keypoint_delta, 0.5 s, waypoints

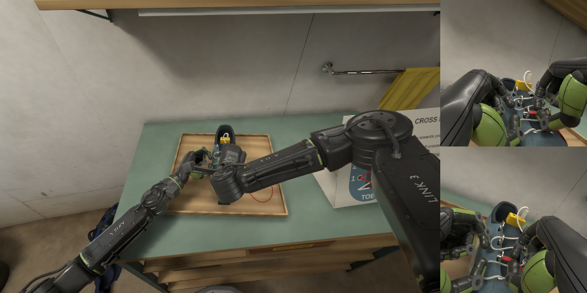R 15 485 410, -8 90 43, 27 -40 88, 0, tips 16 36 107, 19 53 109, 7 45 63, -10 43 56, -22 41 51. L -24 487 413, 87 33 35, 13 54 -83, 2, tips 17 -34 106, 18 -60 108, 6 -43 74, -10 -40 66, -21 -39 59. Base. Camera 574, 0 71 71, 100 0 0

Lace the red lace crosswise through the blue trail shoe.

R505499505491500500487499501t507520489i506479480m500500500r500500501l500500500 L500500500t500500501i500500500m500500501r500500501l500500500 B500500500
